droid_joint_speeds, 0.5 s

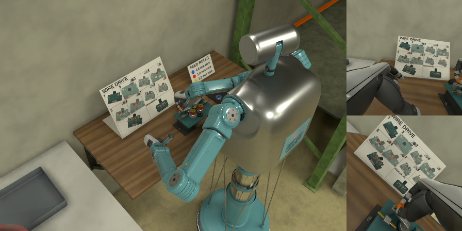R joints 43 -2 -69 84 3 -88 69, 447 71 135, 0 0 -100, 100 -1 0, 3, tips 15 34 124, 16 60 125, 7 45 64. L joints -41 65 4 119 37 -9 76, 349 316 157, 26 -70 -67, -94 -35 0, 54, tips 15 0 125, 15 -94 125, 6 -43 74. Torso joints 469. Base. Camera -483 970 1461, 50 -46 -73, -67 -74 0

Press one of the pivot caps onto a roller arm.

[0.02, 0.00, -0.03, -0.02, 0.02, 0.01, 0.03, 1.00, 0.000, 0.000, 0.000, 0.000, 0.000, 0.000, 0.000, 0.000, 0.000, 0.00, 0.00, -0.01, -0.01, 0.00, 0.01, 0.00, 0.43, 0.000, 0.000, 0.000, 0.000, 0.000, 0.000, 0.000, 0.000, 0.000, 0.001, 0.000, 0.000, 0.000]
